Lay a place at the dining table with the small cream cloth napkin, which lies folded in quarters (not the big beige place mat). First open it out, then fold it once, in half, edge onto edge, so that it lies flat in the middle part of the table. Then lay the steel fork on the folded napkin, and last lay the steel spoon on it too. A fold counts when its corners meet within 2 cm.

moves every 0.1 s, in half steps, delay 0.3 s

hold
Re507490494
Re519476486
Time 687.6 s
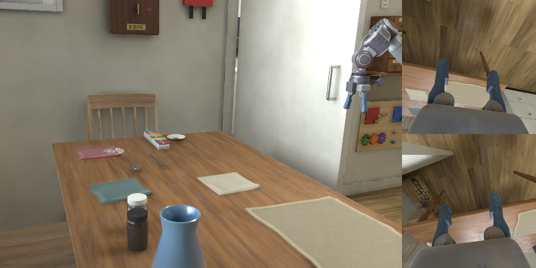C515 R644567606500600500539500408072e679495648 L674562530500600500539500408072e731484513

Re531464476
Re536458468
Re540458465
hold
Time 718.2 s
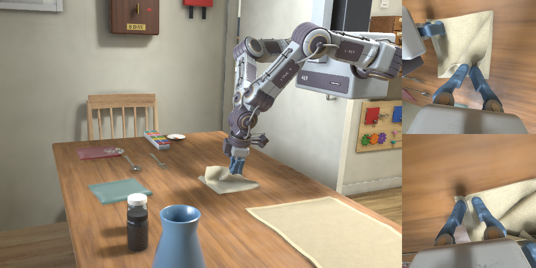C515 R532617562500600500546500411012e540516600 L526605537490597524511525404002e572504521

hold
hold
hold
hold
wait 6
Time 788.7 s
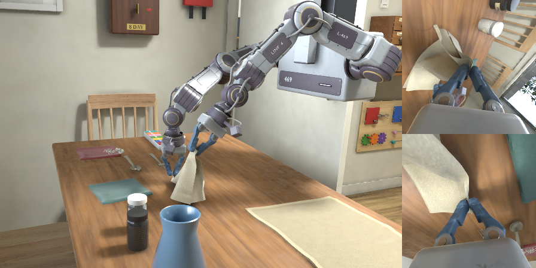C515 R479610543497600499402497479001e513525584 L494579498443579476428438469002e566491520

R460412527482486545500 L483500492e497514484
R462422526483488542500 L483500492e497514484
R463430523487488539500 L483498492e497514484
R461438522489490539500 L481500491e497516484
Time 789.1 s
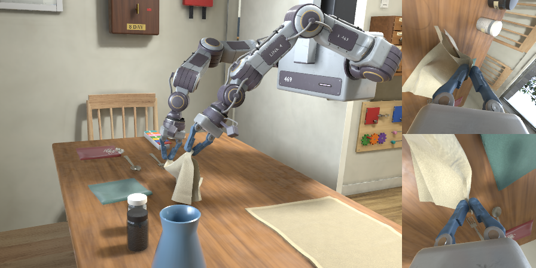C515 R473596547476597491407474473001e504514600 L491579497443579476428438469002e565493518

R460444520489490539500 L481500491e498516486
R463452517489490534500 L483500492e498516486
R469462515492492529500 L486500494e499514488
R480476510
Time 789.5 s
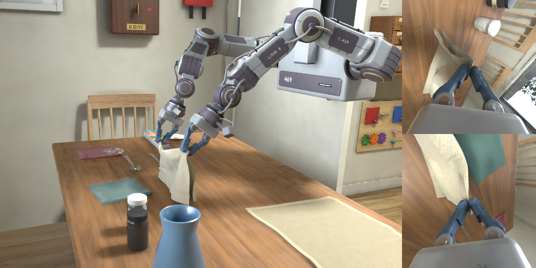C515 R466585551456588482417452470001e502508611 L489579496443579476428438469002e565495515

hold
hold
R498498501
hold
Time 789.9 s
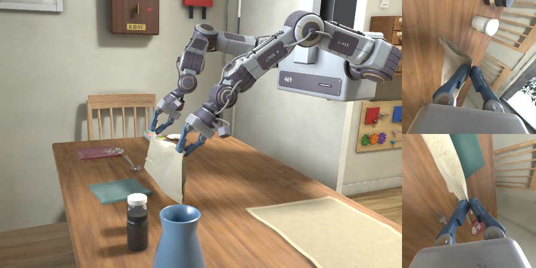C515 R462579553444579476427439469001e501506616 L486579495443579476428438469002e565497514

hold
hold
hold
hold
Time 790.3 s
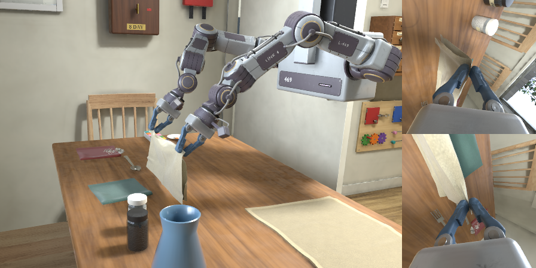C515 R461579554444579476427439469001e501506616 L486579495443579476428438469002e565497514

hold
hold
hold
hold
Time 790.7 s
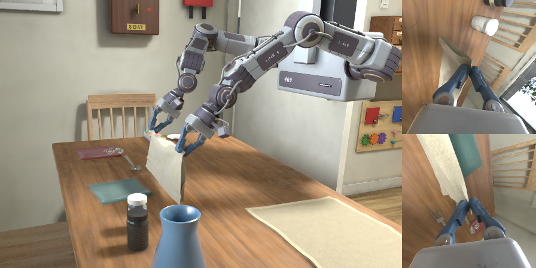C515 R461579554444579476427439469001e501506616 L486579495443579476428438469002e565497514

hold
hold
hold
hold
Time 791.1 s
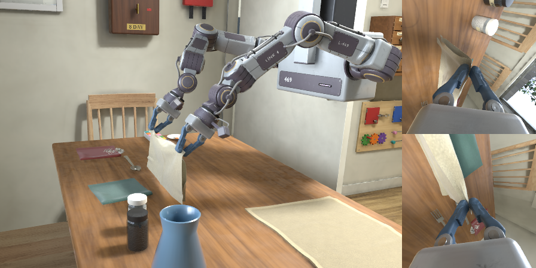C515 R461579554444579476427439469001e501506616 L486579495443579476428438469002e565497514

hold
hold
hold
hold
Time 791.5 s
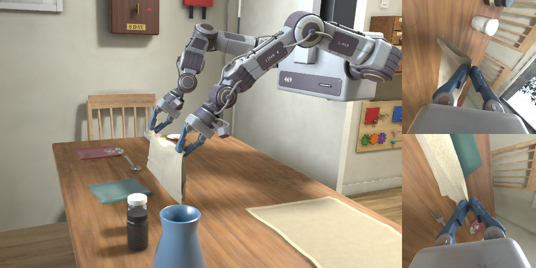C515 R461579554444579476427439469001e501506616 L486579495443579476428438469002e565497514

hold
hold
hold
hold
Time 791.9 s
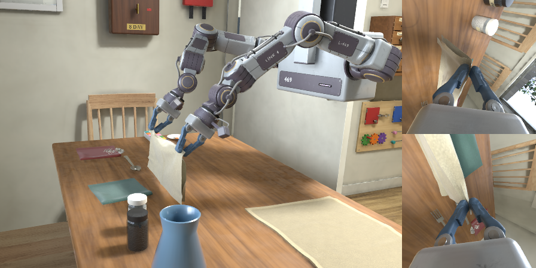C515 R461579554444579476427439469001e501506616 L486579495443579476428438469002e565497514

hold
hold
hold
hold
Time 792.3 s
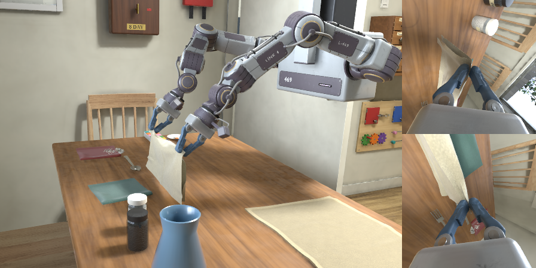C515 R461579554444579476427439469001e501506616 L486579495443579476428438469002e565497514

hold
hold
hold
hold
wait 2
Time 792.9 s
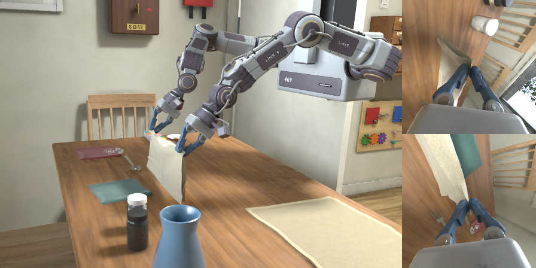C515 R461579554444579476427439469001e501506616 L486579495443579476428438469002e565497514

hold
hold
hold
hold
hold
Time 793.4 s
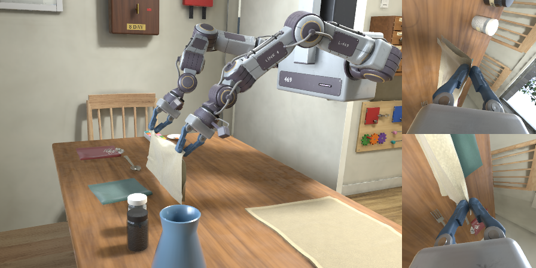C515 R461579554444579476427439469001e501506616 L486579495443579476428438469002e565497514

hold
hold
hold
hold
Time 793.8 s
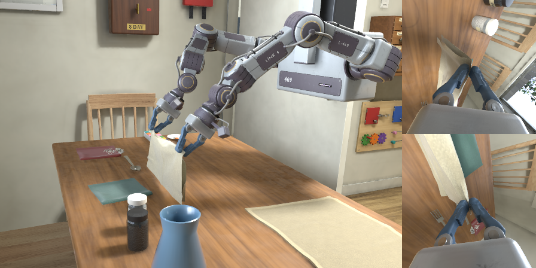C515 R461579554444579476427439469001e501506616 L486579495443579476428438469002e565497514

hold
hold
hold
hold
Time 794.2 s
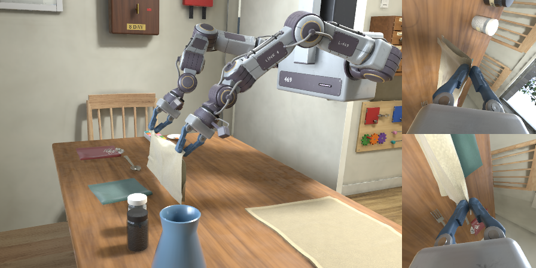C515 R461579554444579476427439469001e501506616 L486579495443579476428438469002e565497514

hold
hold
hold
hold
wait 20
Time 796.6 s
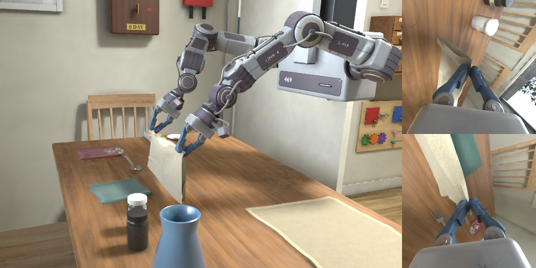C515 R461579554444579476427439469001e501506616 L486579495443579476428438469002e565497514

hold
hold
hold
hold
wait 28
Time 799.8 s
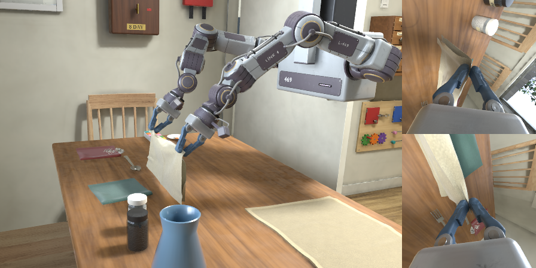C515 R461579554444579476427439469001e501506616 L486579495443579476428438469002e565497514

hold
hold
hold
hold
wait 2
